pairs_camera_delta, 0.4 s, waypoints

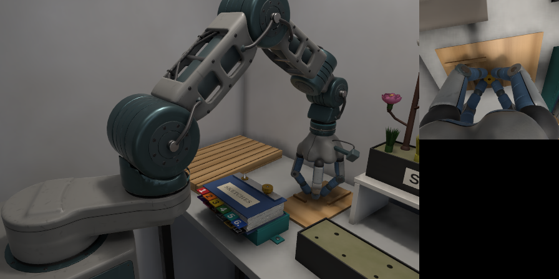R 277 130 841, 3 93 37, -95 -9 30, 19, tips 0 -18 157, 19 0 157, 0 20 157, -19 0 157. Base. Camera 471, -2 -93 -37

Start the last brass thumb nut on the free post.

position x=-13 y=-87 z=-36 rotation rx=-0.2 ry=-1.9 rz=-0.5 grip=-15 thumb thumb_x=+0 thumb_y=+14 thumb_z=-7 index index_x=-21 index_y=+0 index_z=-12 middle middle_x=+0 middle_y=-22 middle_z=-12 ring ring_x=+22 ring_y=+0 ring_z=-13
